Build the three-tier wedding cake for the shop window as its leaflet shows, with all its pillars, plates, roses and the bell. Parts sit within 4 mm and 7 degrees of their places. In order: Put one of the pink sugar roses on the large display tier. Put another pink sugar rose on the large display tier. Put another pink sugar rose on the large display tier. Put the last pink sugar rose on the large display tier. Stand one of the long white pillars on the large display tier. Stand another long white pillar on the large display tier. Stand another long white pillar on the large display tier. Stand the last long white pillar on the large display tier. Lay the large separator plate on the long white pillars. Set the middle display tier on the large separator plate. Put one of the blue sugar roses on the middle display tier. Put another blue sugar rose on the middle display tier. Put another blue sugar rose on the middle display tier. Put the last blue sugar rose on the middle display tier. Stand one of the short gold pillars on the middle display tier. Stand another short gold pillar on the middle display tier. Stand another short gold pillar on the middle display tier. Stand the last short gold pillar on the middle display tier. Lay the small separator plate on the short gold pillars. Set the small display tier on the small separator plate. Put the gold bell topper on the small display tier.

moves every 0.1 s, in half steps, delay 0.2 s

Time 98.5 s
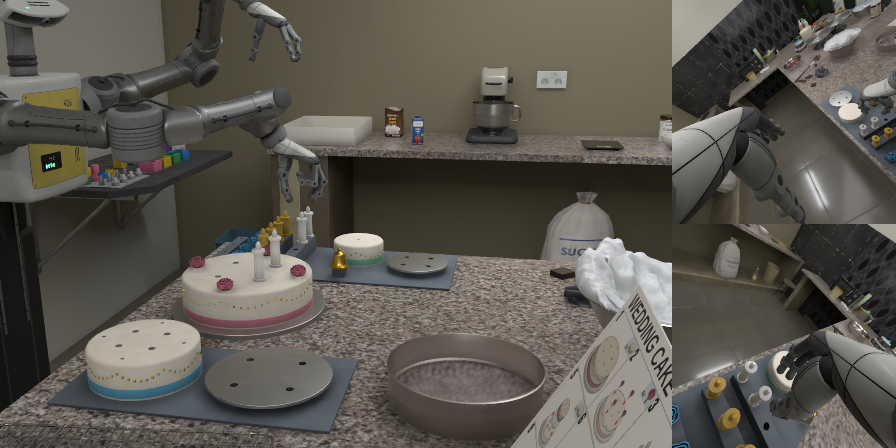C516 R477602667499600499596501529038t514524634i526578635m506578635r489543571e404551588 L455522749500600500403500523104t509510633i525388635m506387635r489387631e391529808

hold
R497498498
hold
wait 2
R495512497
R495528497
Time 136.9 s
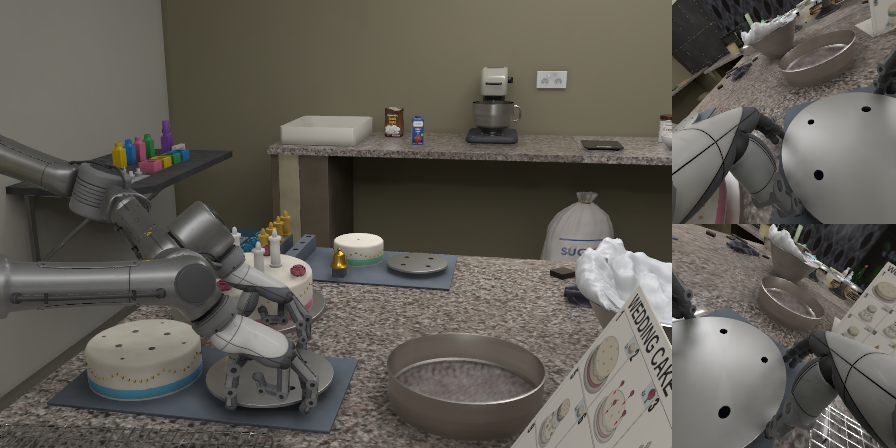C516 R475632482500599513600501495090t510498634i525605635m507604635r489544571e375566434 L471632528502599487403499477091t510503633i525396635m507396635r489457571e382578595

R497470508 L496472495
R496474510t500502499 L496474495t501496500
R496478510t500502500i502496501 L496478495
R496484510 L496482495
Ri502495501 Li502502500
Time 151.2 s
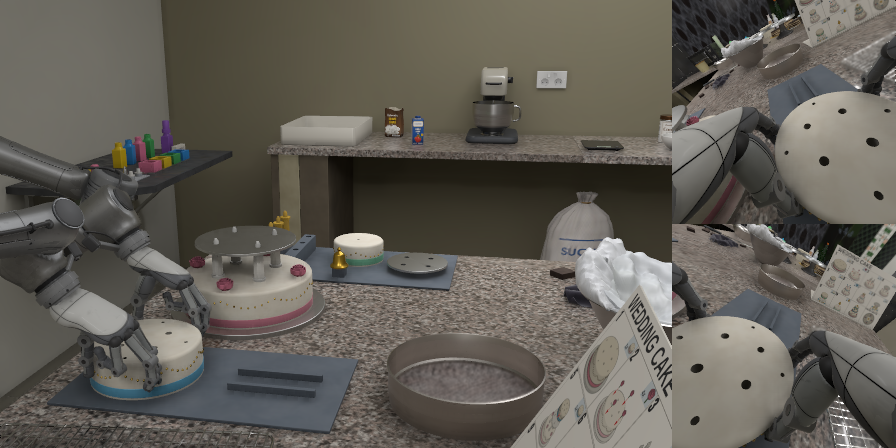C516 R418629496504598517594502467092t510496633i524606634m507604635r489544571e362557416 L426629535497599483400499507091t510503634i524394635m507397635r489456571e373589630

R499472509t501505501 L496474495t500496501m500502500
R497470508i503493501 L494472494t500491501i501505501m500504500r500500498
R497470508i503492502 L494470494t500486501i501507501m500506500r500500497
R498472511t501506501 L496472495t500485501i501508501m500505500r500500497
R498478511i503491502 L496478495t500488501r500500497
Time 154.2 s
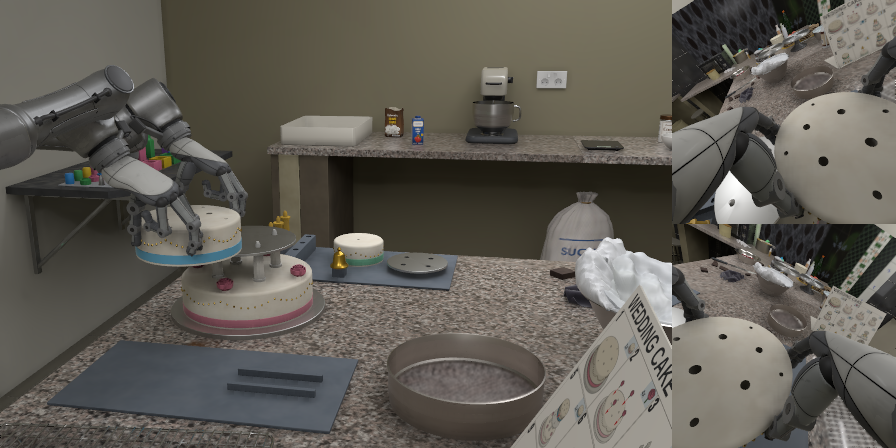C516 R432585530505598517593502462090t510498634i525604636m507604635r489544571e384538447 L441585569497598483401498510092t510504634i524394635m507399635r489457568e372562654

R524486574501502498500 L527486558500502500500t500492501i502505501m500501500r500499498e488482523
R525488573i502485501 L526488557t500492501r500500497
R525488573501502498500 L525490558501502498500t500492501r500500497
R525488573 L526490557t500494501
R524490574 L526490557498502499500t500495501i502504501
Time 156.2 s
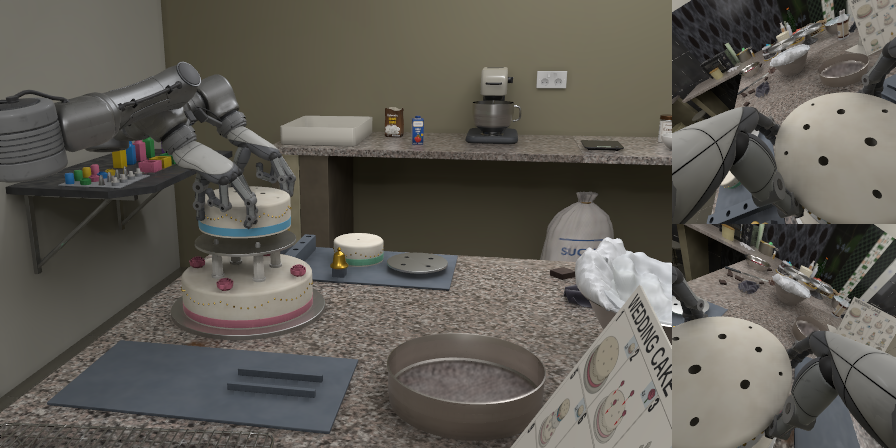C516 R448587570506598516591502458088t510499634i526603635m507604635r489544571e392538490 L459587609496599483401498514091t510504633i524394635m507399635r489456566e362559667

R493504503501502498500i501487501 L497506486498504499500t500495501i502504501m500501500
R494506501501502498500t502511501 L498506485t500496501m500499500
R496508502i502487502 L497510486
R495510504500500500500 L496512488t500497501i502504501r500500501
R497510505 L495512490t500495501
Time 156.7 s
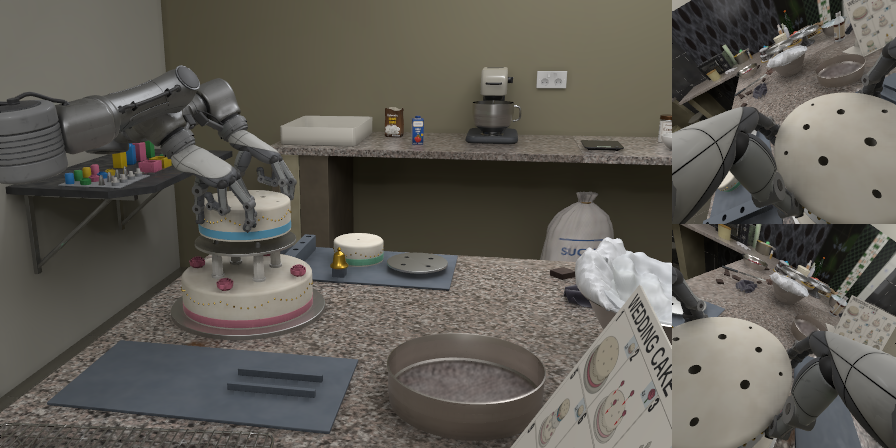C516 R448589570507598516590501456088t510499634i525603635m507604635r489544571e392539490 L460590608496598483401499516092t510504634i524393635m507399635r489456567e362560667

R497510505i502487501 L495510490t500492501i502505501m500501500
R497508505 L495508490t501489501i502507501m500503500r500499498
R497506505 L495508490t501489501r500500497
R497506505i501488501 L495508490499502497500t500490501r500500497
R497504505 L495506490t500493501i502506501m500499500r500499497
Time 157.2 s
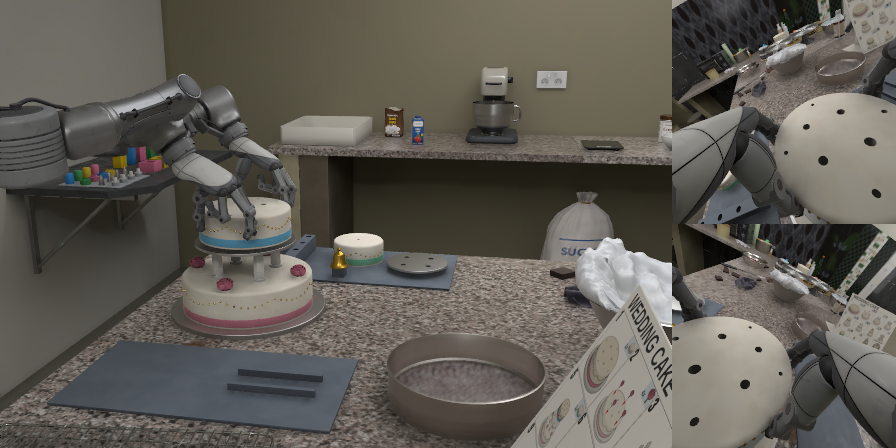C516 R448593570507599515590501456088t510499634i526603636m507604635r489544571e393541490 L459593608496598483401499516089t510503634i524393635m507401635r489456566e362562667

R497500505 L496502488t500495501i502505501
R497498505 L496500488500500500500t500496501m500498500r500499500
Lr500501502
Lt500496500i502504501r500501503
Rt502510501 L496500491t500497500m500499500r500501503
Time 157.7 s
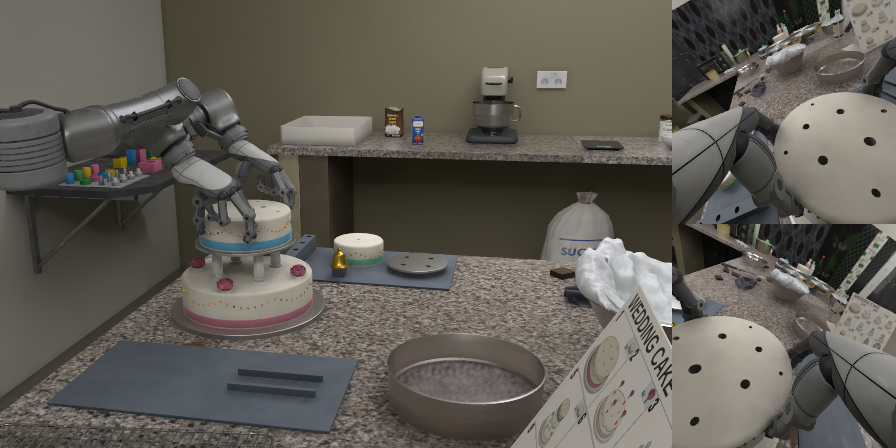C516 R448594570507599516590501456088t510499634i526604635m507604635r489544571e393542490 L459594608497598483401499517091t510504634i524393635m507400635r489455564e361563667

R498498503 L498500496t500496501
R500498500t501509501 L500500500r500500502
R501498498500500500500 L503500507t500497501m500499500
R500498496 L505500508t501496501
R497498493 L504498509t500493501i500505501m500501500
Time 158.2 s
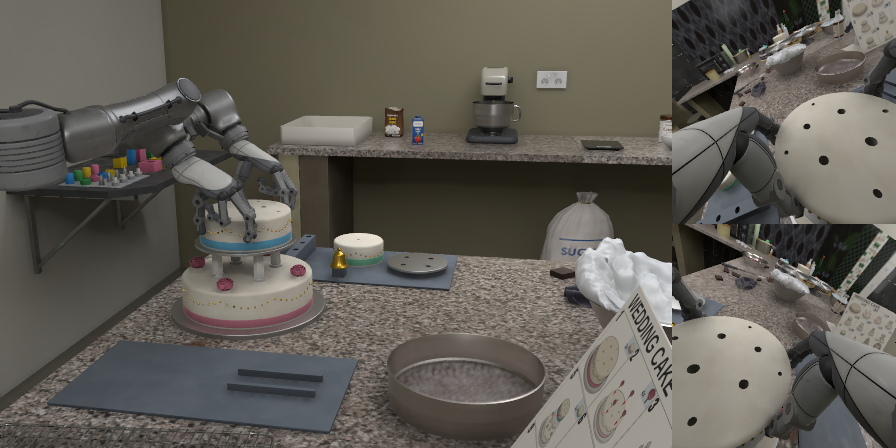C516 R448594569507599516590501456085t510500634i526600636m507604635r489544571e393542490 L460594609497598482401500517091t510503634i525394635m507399635r489456568e361563667

R496498488t501505500i500496500 L502496511t500492501i500505501m500503500r500500498
R492494486t500502500i500499500 L501492513t500494500m500501500r500500497
R492488486t500499500i500502500e500506488 L501488513t499504499i500498500m500497500r500501503e503488499
R494478487t499495500i500505500 L499478509m500496500
R496468488t499493499i499508499 L498468506
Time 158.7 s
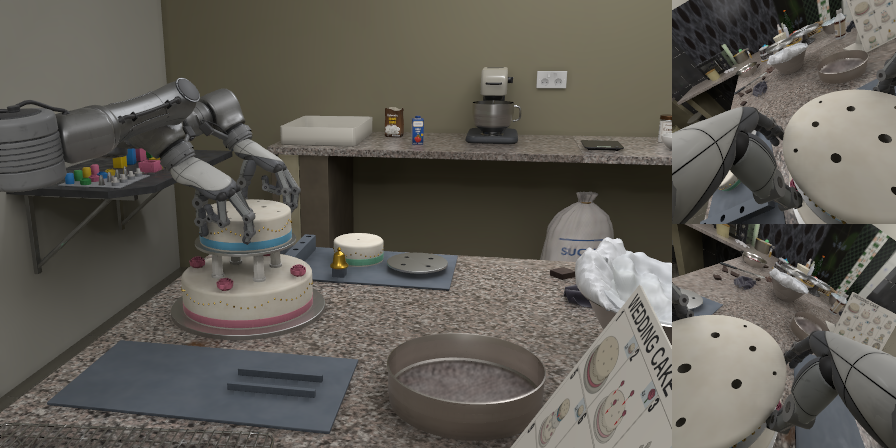C516 R447593567507599516590501456076t511506635i527595636m507604635r489544571e393542487 L461594612497598482401500517081t511496635i525399636m507399635r489456567e361562668

R495458492t499494499i499507499 L499458502
R496454495 L498452499
R497454498 L498454499
R498460496t500499500 L497458498
R499468497 L497466498
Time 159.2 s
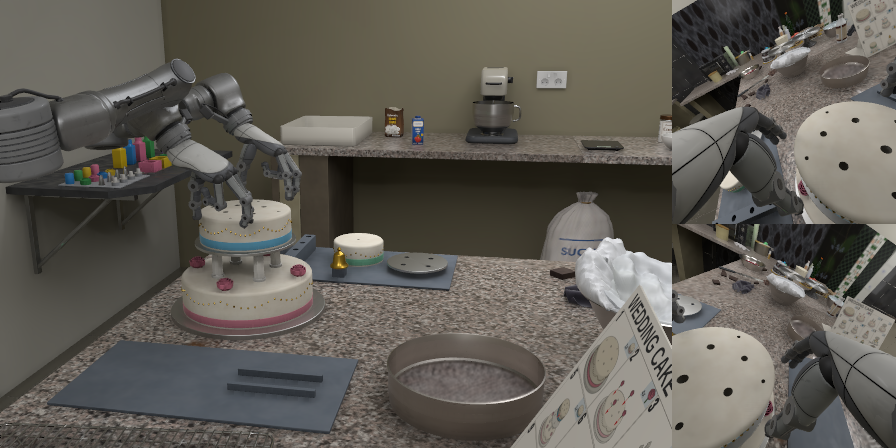C516 R447583566507599516590501456088t510499634i526603635m507604635r489544571e392536486 L462584614497598482401500517089t510502634i525396636m507397635r489457571e362556668

R499476497 L498476499
R497488498 L498488499
hold
R497498498
hold
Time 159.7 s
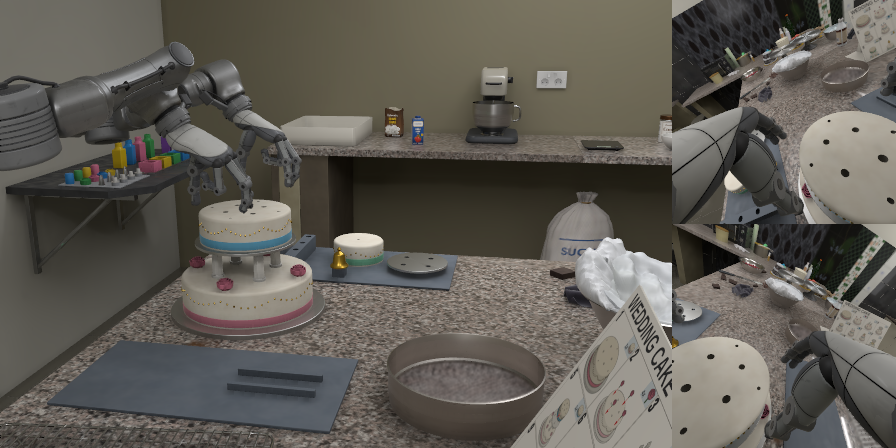C516 R447579566507599516590501456089t510498634i526603635m507604635r489544571e392534486 L462579614497598482401500517089t510502634i525396636m507397635r489457571e362554667

hold
hold
R498498496 L496496495
R497498493 L497496493
L497496493
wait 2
R497498498
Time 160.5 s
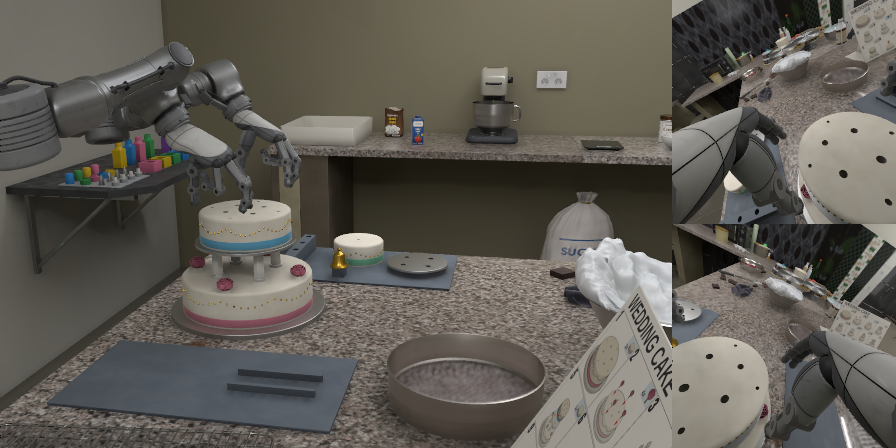C516 R447579565507599516590501456089t510498634i526603635m507604635r489544571e392534486 L462579613497598482401500517089t510502634i525396636m507397635r489457571e362554667

R497498493 L496498500500498500500t500498500i500501500m500502500
R496496483 L492498505502494501500t501495500i500504500m500506500
R496492469499500497500 L486500515503490499500t501492500i500507500m500509500
R497486446496502495500 L479504529506484499500t502490500i500510500m500511500
R496484421493502493500 L470514543507476500500t502489500i500510500m500511500
R496484395492502490500e487494416 L463532555508470503500t502489500i500510500m500511500
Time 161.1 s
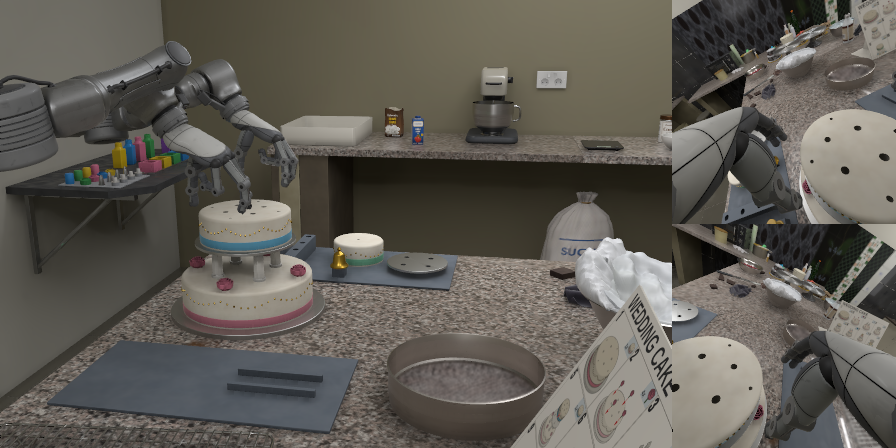C516 R447578559509599514589498455089t510498634i526603635m507604635r489544571e392532480 L459580617498599484400500510073t511494634i525404636m507405635r489457571e360554670

R497484377490502489500e481498403 L458546563511466502500t502490500i500510500m500511500
R497482367489502491500 L455554566511462502500t502490500i500510499m500506500
R495482366489502491500 L454554568511462502500t501492500i500505499m500505500
R495484366488502490500 L453556570512462503500t500498500i500505500m500504500e464512527
R497484367488502490500 L457558568512464503500t500498500i500504500
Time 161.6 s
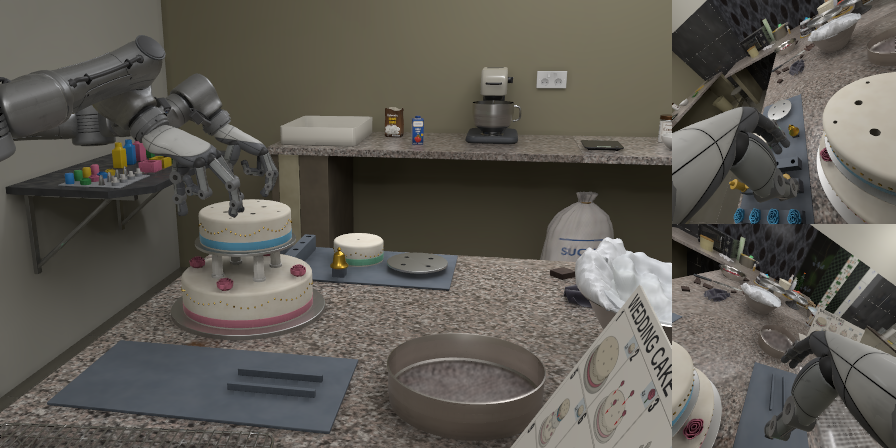C516 R447574528519598506588486455089t510498634i526603635m507604635r489544571e386530454 L449591633501600492402499479043t514478634i525419635m507419635r489457571e349558679

R497484367488502490500 L465562556511468502500t500496499i500503500m500503499
R496484365488502490500 L474566541506476502500t500501500i501500500m500501500
R498484366490502489500 L482564524504486500500t499500500i501500500
R498484366490502489500 L491558511t500494499i500504499m500503499r500500499
R495484366488502490500 L494540501502498501500t500499500i500501500m500499500r500500501
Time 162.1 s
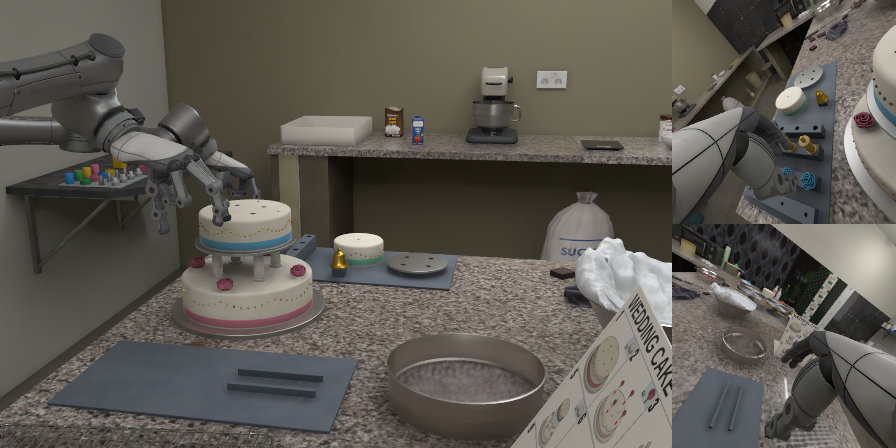C516 R448570494529596496585473456089t510498634i526603635m507604635r489544571e371526429 L441608647500600499411500455038t514477634i526422635m507423635r489457571e341564684

R495484366488502490500 L498524499
R495484366489504488500 Lm500498501r500500501
R494484368489504488500
R496484369489502488500
R496484369489502488500
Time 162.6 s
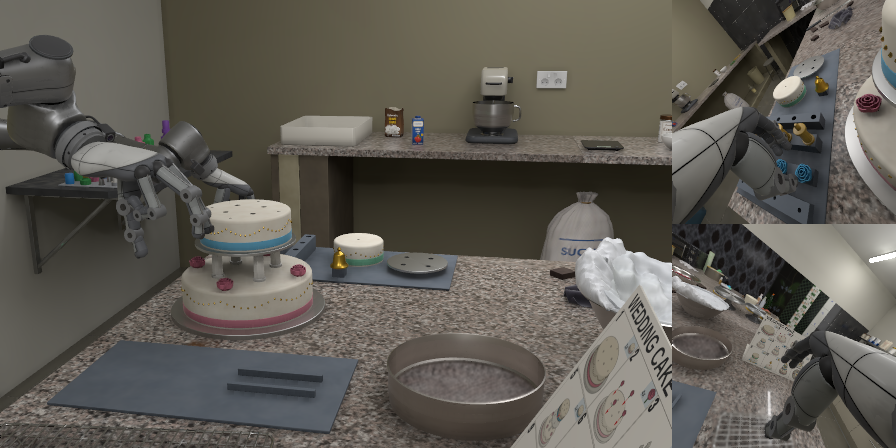C516 R448566459538591486581460457089t510498634i526603635m507604635r489544571e350525410 L441614647500600499411500454037t514476634i526423635m507422635r489457572e341567683

R496484369490502489500 L497498501
R497484375491502487500
R495486385490502489500
R495488400492502490500
R497490420494502491500
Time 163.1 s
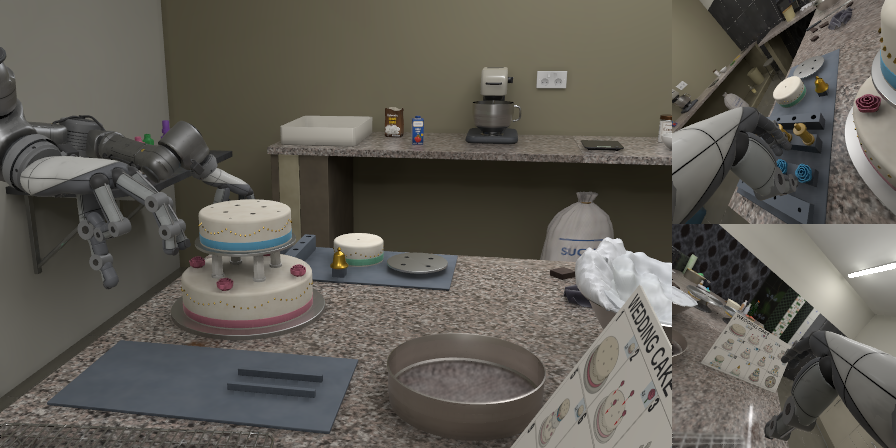C516 R449562425546586477576448460089t510498634i526603635m507604635r489544571e331523400 L441614647500600500411500454037t514476634i526423635m507422635r489457572e341567683

R498492440494502494500
R498492463496500495500
R497494479
R496496491
R498498499498500499500
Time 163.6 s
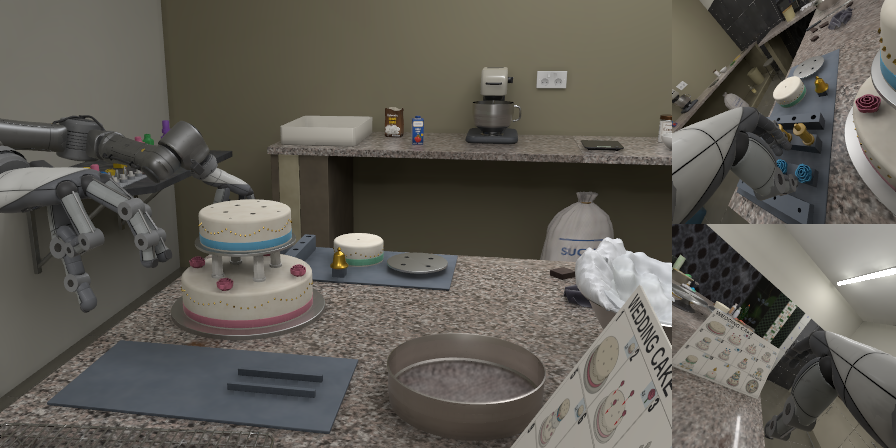C516 R449560411550582474573443462089t510498634i526603635m507604635r489544571e324523397 L441614647500600500411500454037t514476634i526423635m507422635r489457572e341567683

hold
hold
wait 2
R497496505 L498498503
hold
hold
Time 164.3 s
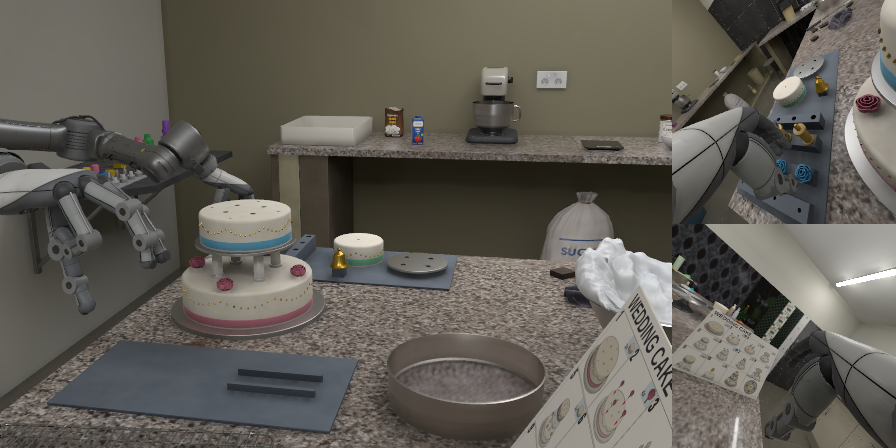C516 R449560410551582473573443462089t510498634i526603635m507604635r489544571e324523397 L441614647500600500411500454037t514476634i526423635m507422635r489457572e341567683

hold
L497516501
L497534501
L498548503
L497550505
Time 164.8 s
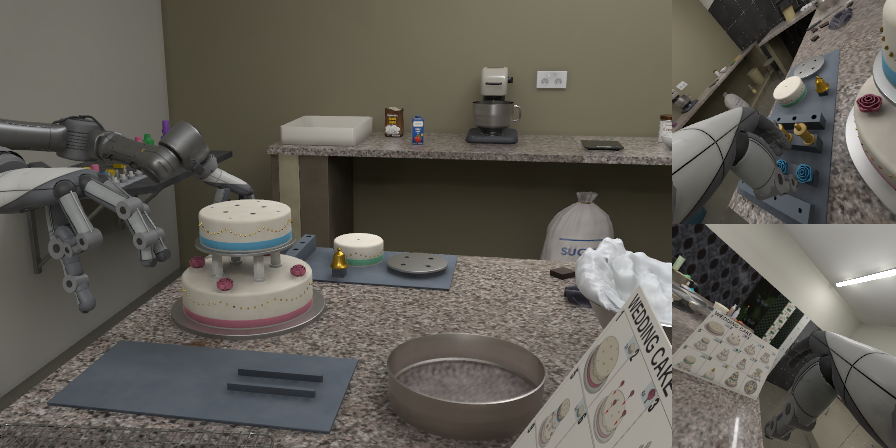C516 R449560411551582473573443462089t510498634i526603635m507604635r489544571e324523397 L441616647500600500411500454037t514476634i526423635m507422635r489457572e341569683

L498544503
L497536501e504514493
L497524501
L497514501
L497508501
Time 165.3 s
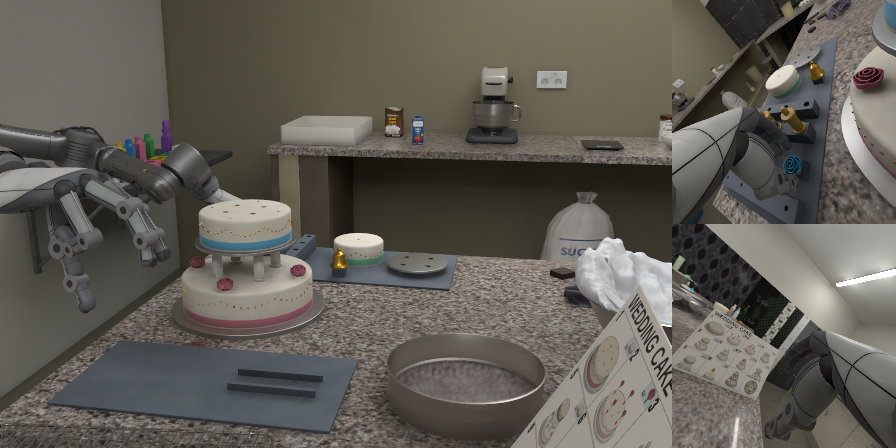C516 R449560411551582473573443462089t510498634i526603635m507604635r489544571e324523397 L441628648500600500411500454037t514476634i526423635m507422635r489457572e340573682

hold
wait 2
Lt500497500i500503500m500504500
Lt501496500i500505500m500505500
Lt501496500m500505500
Lt501496500i500505500m500505500
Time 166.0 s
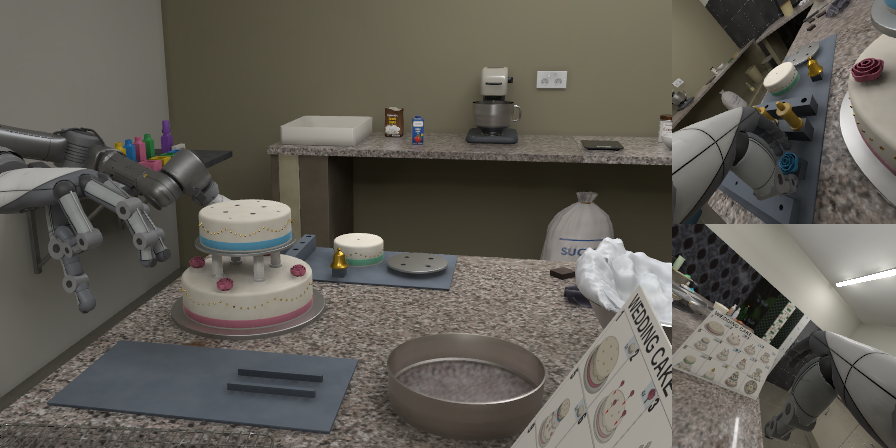C516 R449560411551582473573443462089t510498634i526603635m507604635r489544571e324523397 L441630648500600500411500454034t514475634i526424635m507424635r489457572e340574682

Li500505500m500505500
Lt500502500i500505500m500505500
Li499500500m500505500
Lm500506500
Lt500499500i500501500m500501500
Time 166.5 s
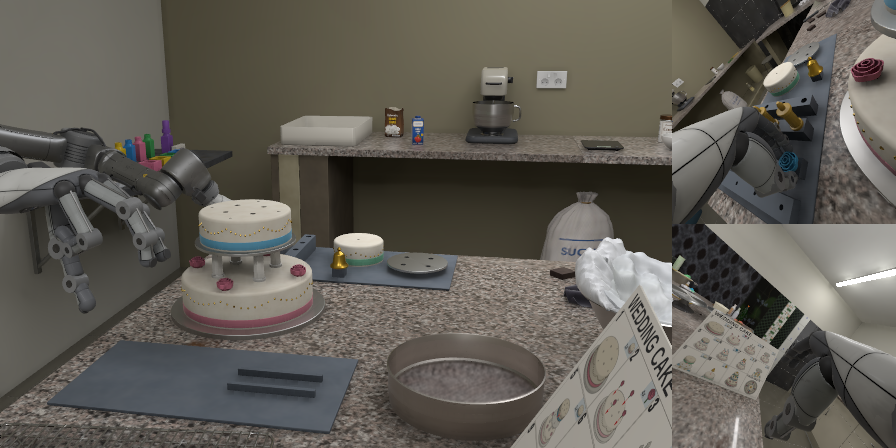C516 R449560411551582473573443462089t510498634i526603635m507604635r489544571e324523397 L441629648500600500411500454026t515474634i526431636m507432636r489457572e340574682

Lt501492499i500505499m500502498r500500499
Lt501488498i500507499m500503498r500500497
Lt501491498i499504499m500503498
Lt501490498i499505498m500504498r500500497
Lt501489498i499506498m500505498r500500497
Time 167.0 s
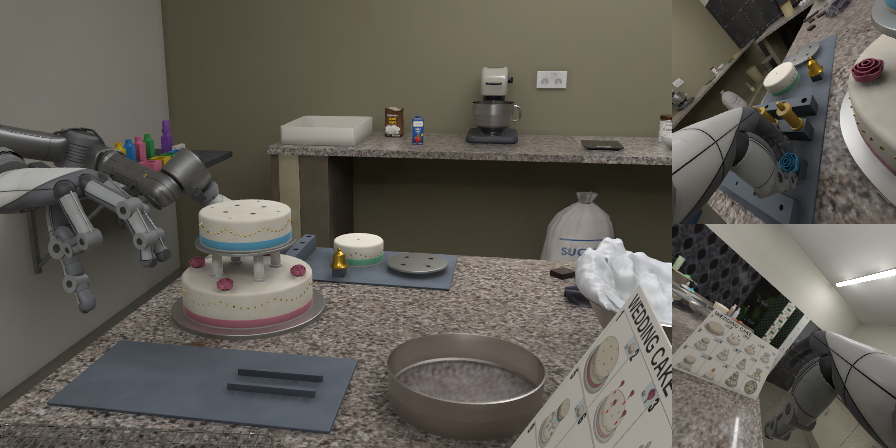C516 R449560411551582473573443462089t510498634i526603635m507604635r489544571e324523397 L441630648500600500411500454024t515473634i526432636m507434635r489457570e340574682

Lt501489497r500500497
Lt501488497r500500497
Lt501489497r500499497
L497492501t501489498r500499497
L497480501t501489498r500499497
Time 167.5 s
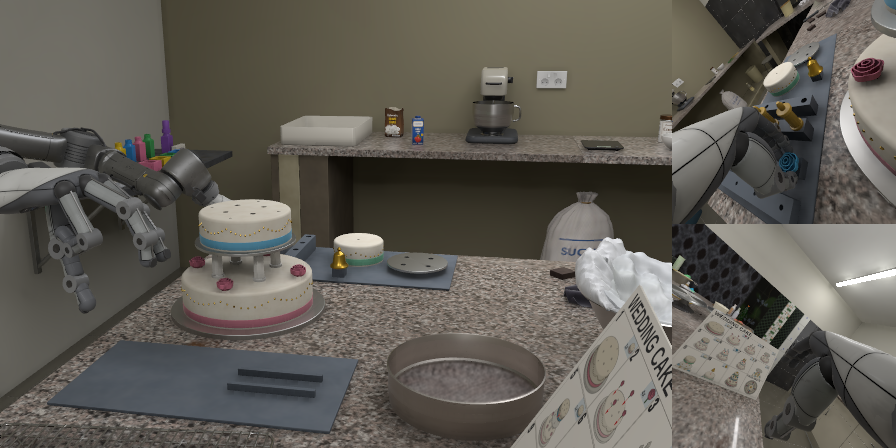C516 R449560411551582473573443462089t510498634i526603635m507604635r489544571e324523397 L441630648500600500411500454023t515472634i526431635m507434635r489457565e340574682

L499458502t501489498r500499497
L499436502t501489497
L502410494500502500500t501489497r500499499
L505388484500504500500t501489497r500498499
L514380466502510501500t501488497i499507498m500506498e534444488
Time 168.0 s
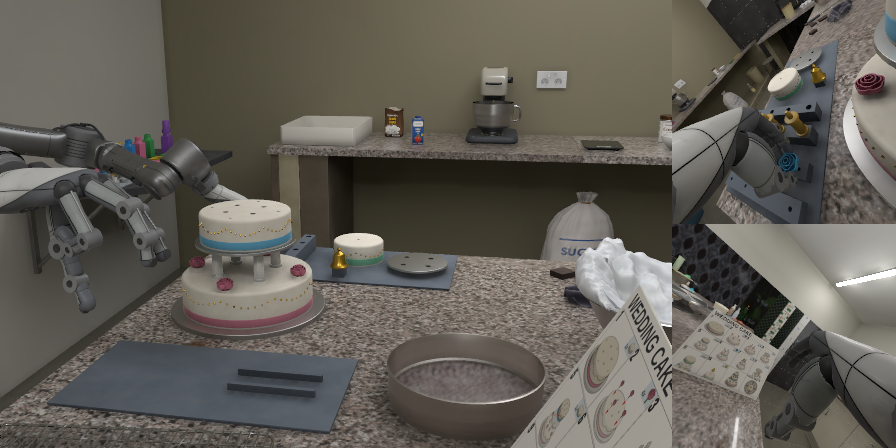C516 R449560411551582473573443462089t510498634i526603635m507604635r489544571e324523397 L441620648500600500411500454023t515472634i526431635m507434635r489455561e341568683

L524388444502514501500t501488498
L532396428500518500500t500489498m500505498
L536402421500520500500t501489498
L537404419500522500500t501489497m499505498
L536406417500522500500t501489497i499506498
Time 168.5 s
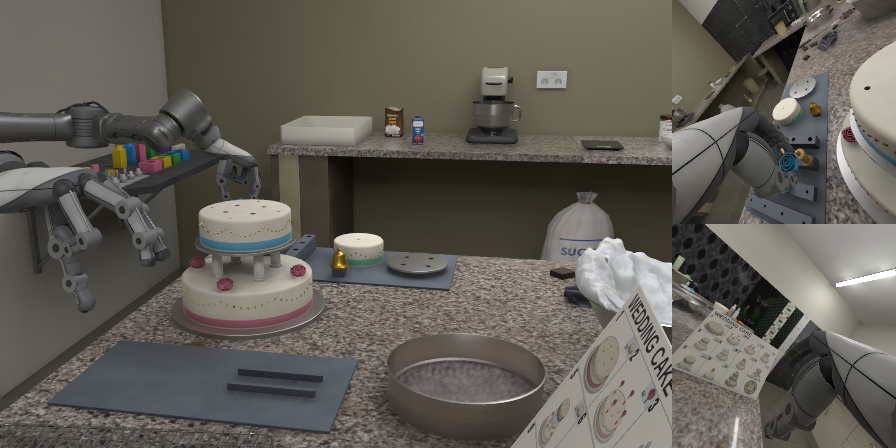C516 R449560411551582473573443462089t510498634i526603635m507604635r489544571e325523397 L447591635500600500406500465023t515472634i526432635m507434635r489453560e352557677

L538420410500522500500t501488497
L542442404500524500500t501489497e561470430
Re508498503 L547466397498528499500t501488497
L550480395499528497500t501488497
L546490401499526497500t501486497i498508498m500506498
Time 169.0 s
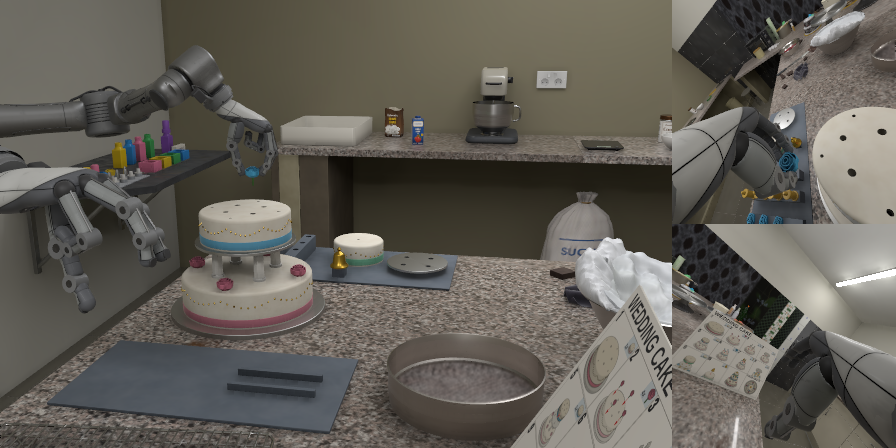C516 R449560411551582473573443462089t510498634i526603635m507604635r489544571e324523397 L458572612499600501401499485023t515472634i526432635m506434635r489453560e368548661

L540498411499524497500t501485497
L533506426499520497500t501484496i498509498m500507497
L524520447499514497500t501484496
L513528468498508499500t501484496
L507526485498504499500t501484496
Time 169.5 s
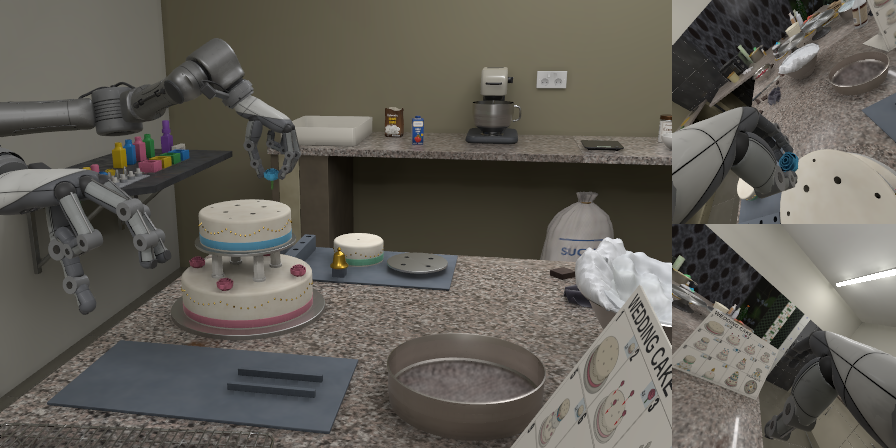C516 R449560411551582473573443462089t510498634i526603635m507604635r489544571e324522398 L470571588500600501400500507023t515472634i526432636m507434635r489453560e378547643

L502516494t500489498i499507498m500504498
Lt500489498
Lt500489498
Lt500489497
L498500503t500489497
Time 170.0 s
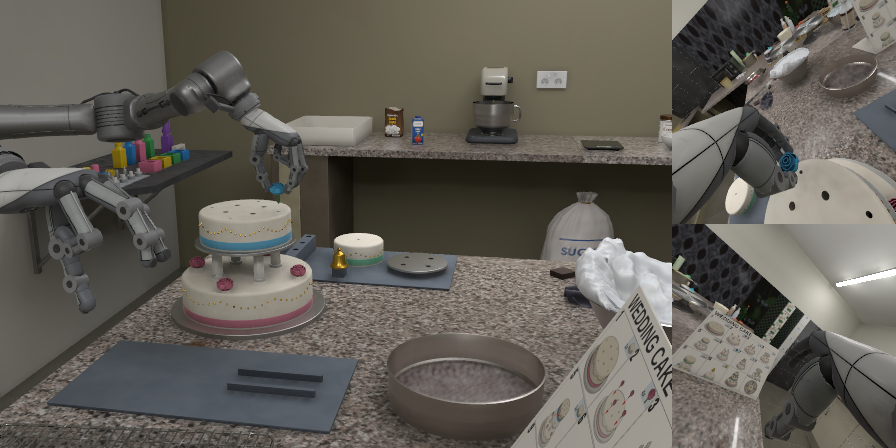C516 R449560411551582473573443462089t510498634i526603635m507604635r489544571e324522397 L472576584500600500400500510023t515472634i526432636m507434635r489453560e379550642

Lt500489497
Lt500489498
L497498505t500489498
Lt500489498
Lt500489497m500504499
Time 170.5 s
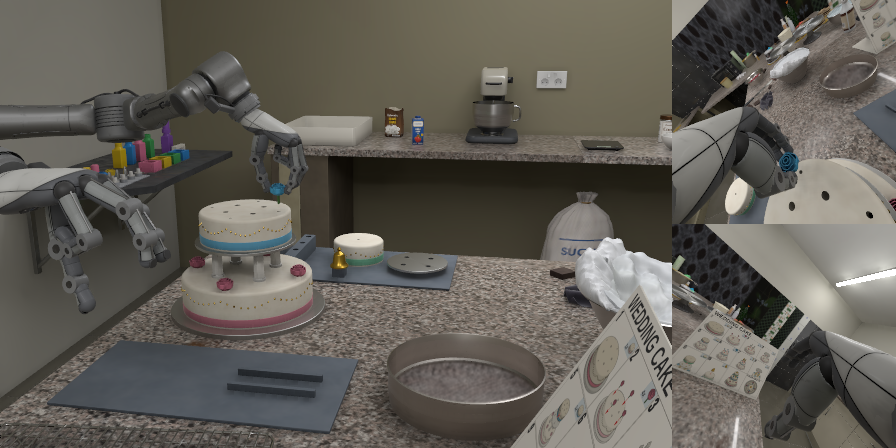C516 R449560411551582473573443462089t510498634i526603635m507604635r489544571e324522397 L472576585500600500400500510023t515472634i526432636m507434635r489453560e379550642

Lt500488497
Lt500489497
Lt500489497
Lt500489497
Lt500489498
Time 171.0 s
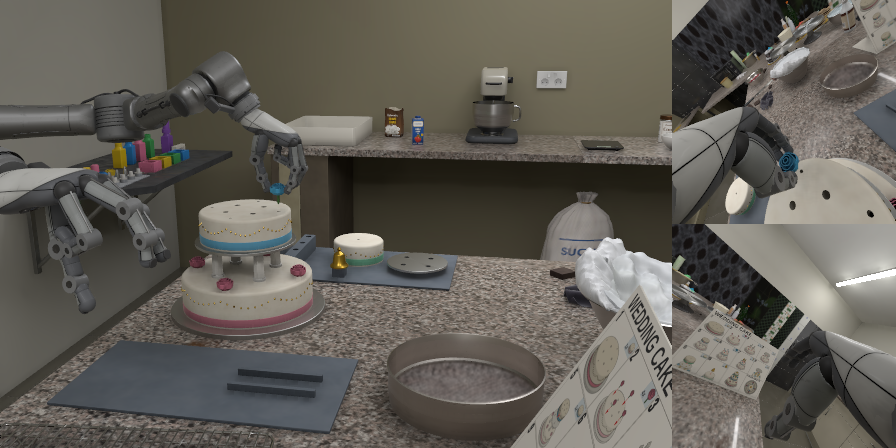C516 R449560411551582474573443462089t510498634i526603635m507604635r489544571e324522397 L472576585500600500400500510023t515472634i526432636m507434635r489453560e379550642

Lt500489498
Lt500489498
Lt500489497
Lt500489497
Lt500489497
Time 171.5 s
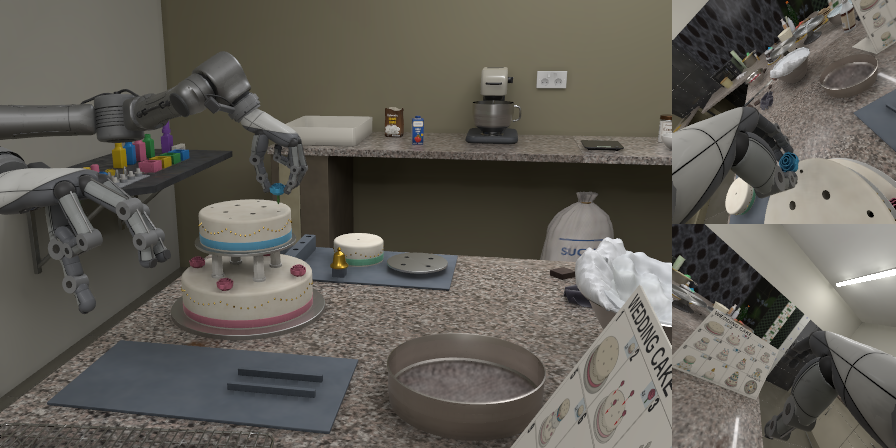C516 R449560411551582473573443462089t510498634i526603635m507604635r489544571e324522398 L472576585500600500400500510023t515472634i526432636m507434635r489453560e379550642

Lt500489498
Lt500489498
L497498501t500489498
Lt500489497
Lt500489497
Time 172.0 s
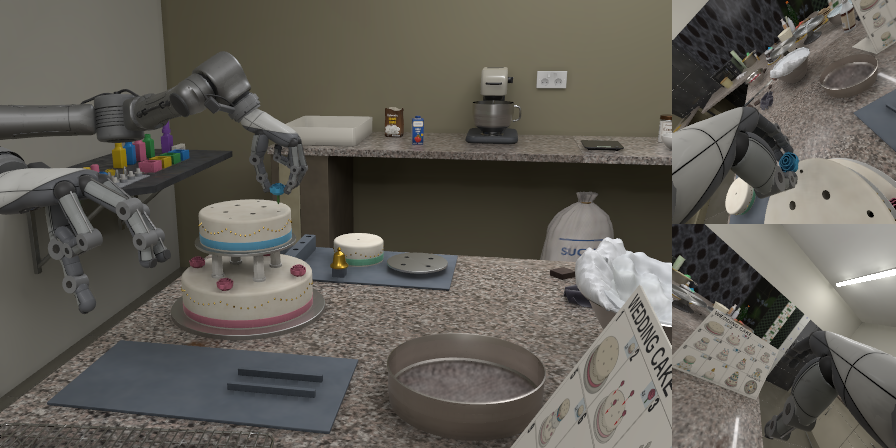C516 R449560411551582473573443462089t510498634i526603635m507604635r489544571e324522397 L472576585500600500400500510023t515472634i526432636m507434635r489453560e379550642

Lt500489497
Lt500489498
L496502502t500489498
L495508504t500489498
L497514505t500489498
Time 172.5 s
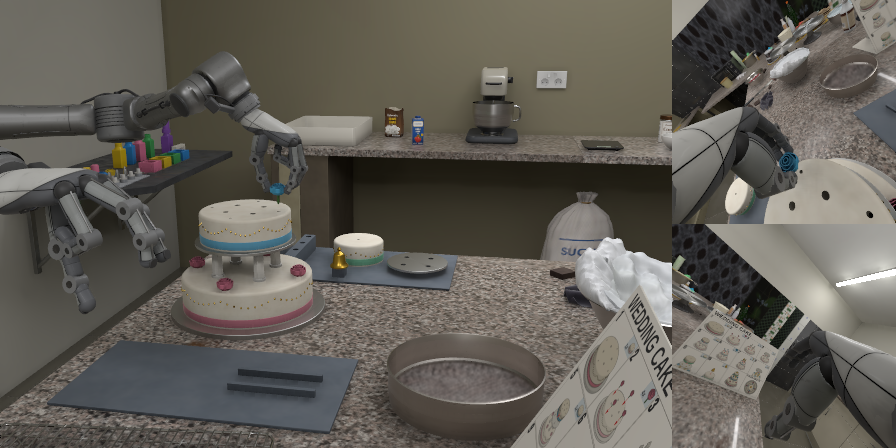C516 R449560411551582473573443462089t510498634i526603635m507604635r489544571e324522398 L472576585500600500400500510023t515472634i526432636m507434635r489453560e379550642

L497516505t500489498
L496514502t500489497
L496510502t500489497
L496506502t500489497
Lt500489498
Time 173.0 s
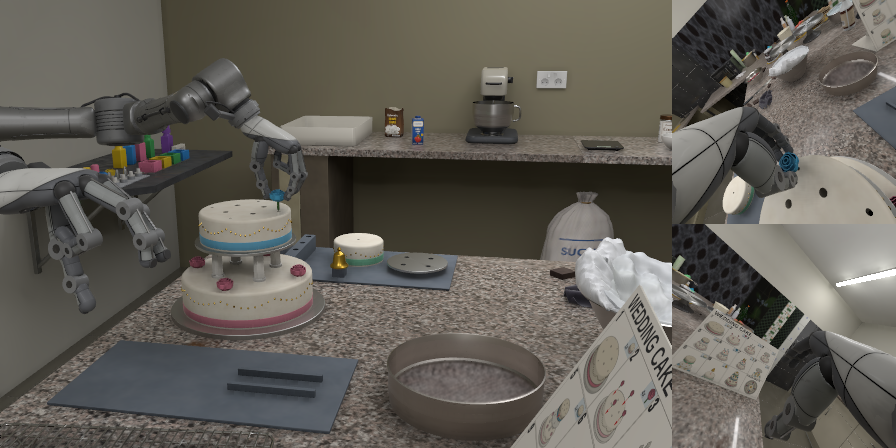C516 R449560411551582473573443462089t510498634i526603635m507604635r489544571e324522398 L472580585500600500400500510023t515472634i526432636m507434635r489453560e379552643

Lt500489498
Lt500489498
Lt500489498
L499504502t500489497
L499514502t500489497
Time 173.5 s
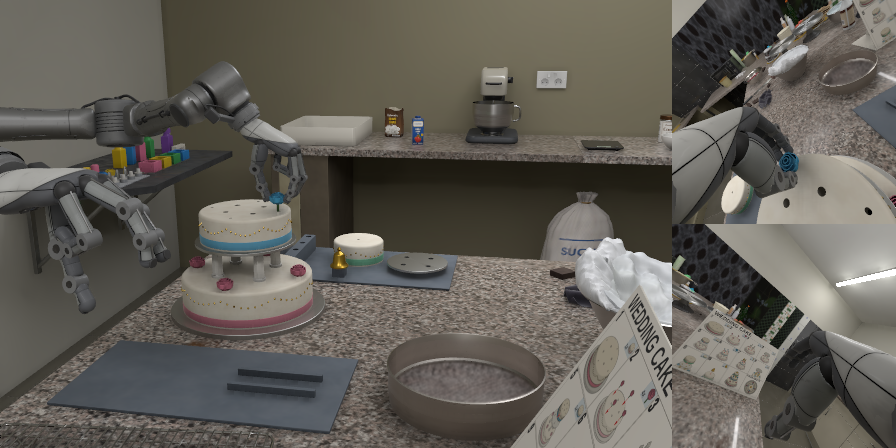C516 R449560411551582473573443462089t510498634i526603635m507604635r489544571e324522397 L471581585500600500400500510023t515472634i526432636m507434635r489453560e379553643

L496520502t500489497
L496518502t500489498
L496512502t500489498
Lt500489498
Lt500489498
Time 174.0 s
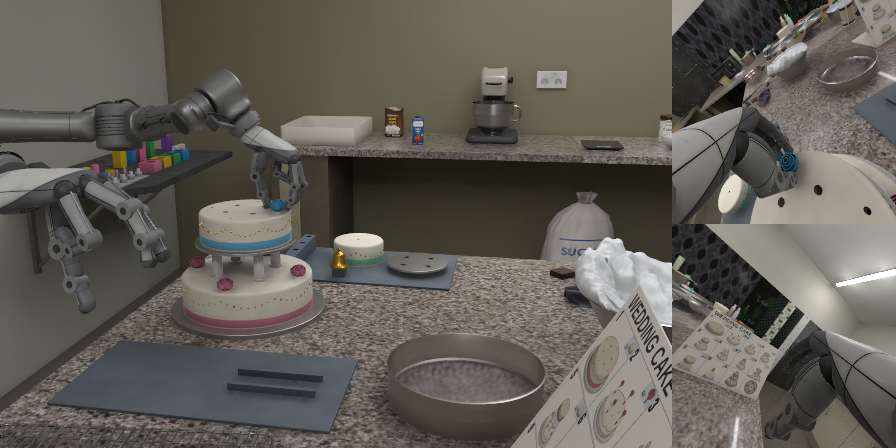C516 R449560411551582473573443462089t510498634i526603635m507604635r489544571e324522398 L472585585500600500400500509023t515472634i526432636m507434635r489453560e378555643

Lt500489498
Lt500489497
Lt500494499i499503499m500502499
Lt500500499i500500501m500501500
Lt500501500i500499500m500499500
Lm500499500
Lt500501500i500499499m500498500
Lt500501500i500499500
Lt499505500i500494500m500494500
Lt499507500i500492500m500488500r500502505
hold
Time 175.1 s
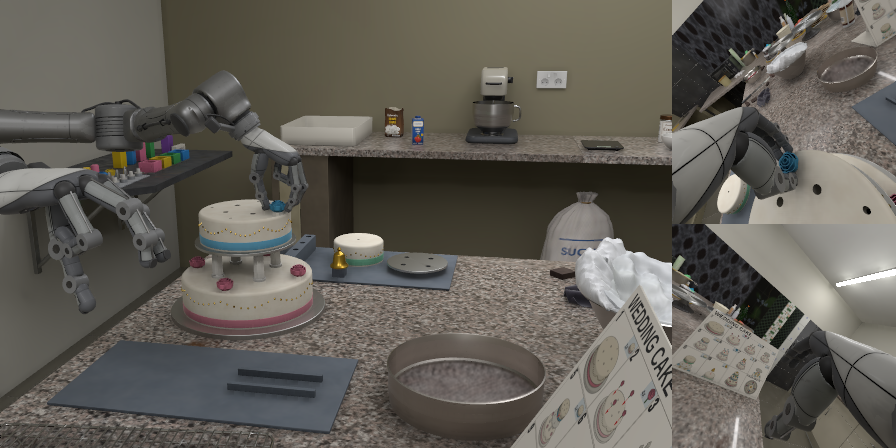C516 R449560411551582474573443462089t510498634i526603635m507604635r489544571e324522398 L471585585500600500400500510028t514475634i526429636m507432635r489453560e378555643

Lt499504500i500497500m500494500r500501506
Lm500500499r500501506
Lm500502500r500501505
Lr500501504
Lt500499500
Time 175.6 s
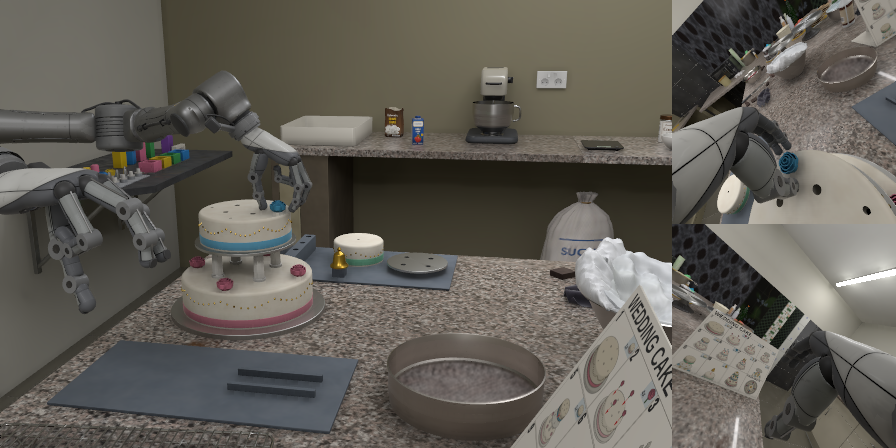C516 R449560411551582473573443462089t510498634i526603635m507604635r489544571e324522398 L471585585500600500400500510043t513481634i526422636m507421635r489456568e378555643

Lt500498500
hold
Lt500498500
L499492502t500500501i500498500m500498500
L499480502t500501500
L497458505t500501500
L495436508t500499500
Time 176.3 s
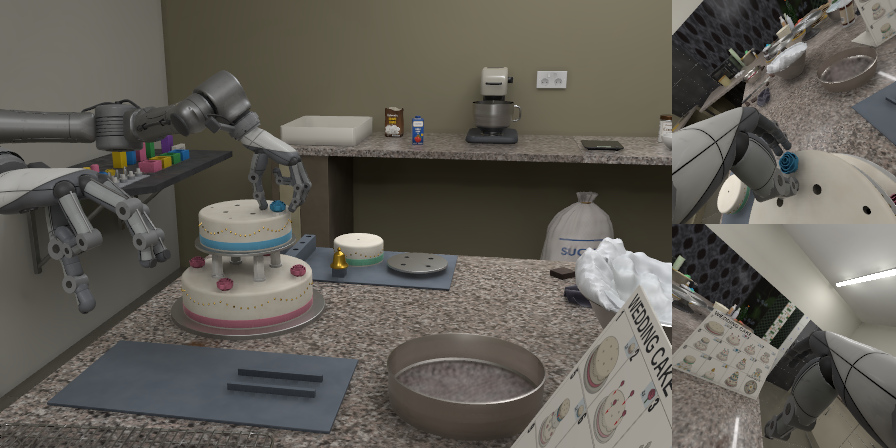C516 R449560411551582473573443462089t510498634i526603635m507604635r489544571e324522398 L472584585500600500400500510042t514480634i526421636m507422635r489456571e378554643

L489432521498496499500t500498500e501462506
L483450541500492500500e492470521
L473480568499486502500e478492543
L466506594499482502500t500499500e465510563
L460526615500476500500e454520575
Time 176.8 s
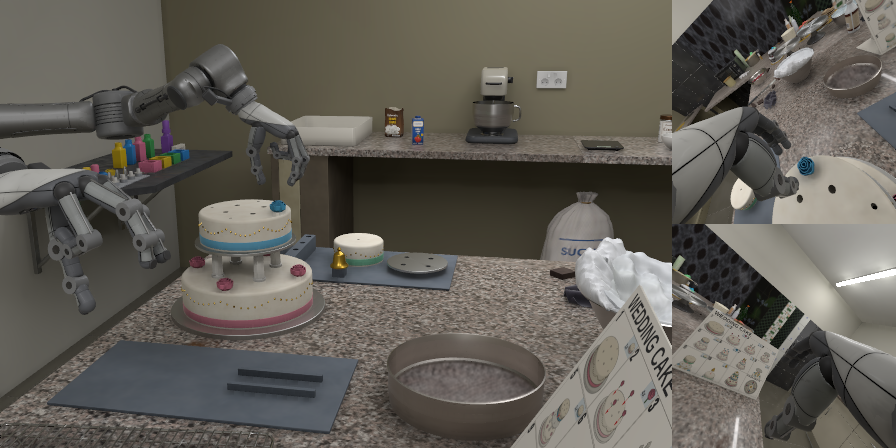C516 R449560410551582474573443462089t510498634i526603635m507604635r489544571e324522398 L469571591500600500400500506042t514479634i526420636m507421635r489456571e376548648

L458532622500474500500e448518578
L456538621500474500500
L455550619499476502500
L458556615499476502500
L459564614499476502500
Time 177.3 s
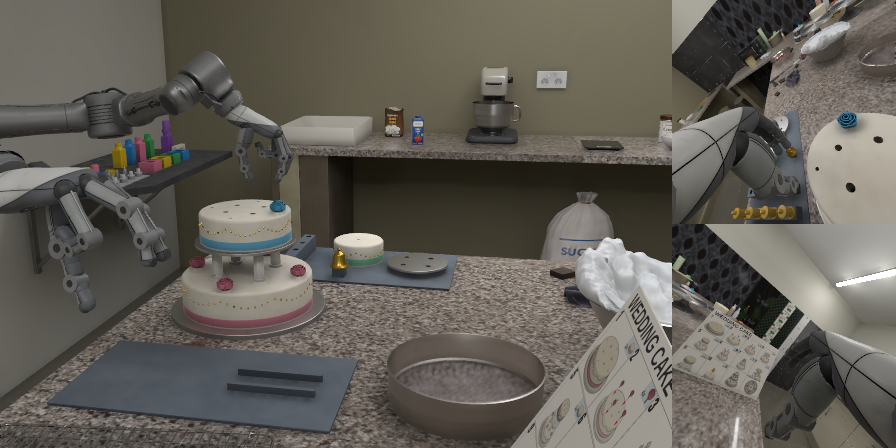C516 R449560411551582474573443462089t510498634i526603635m507604635r489544571e324523397 L459579620501600500401501484042t514478634i526420636m507421635r489456571e361553669

L460568612500476500500
L460568612500478500500
L462566604502480501500e444514540
L467568593502480501500
L475568569500484500500
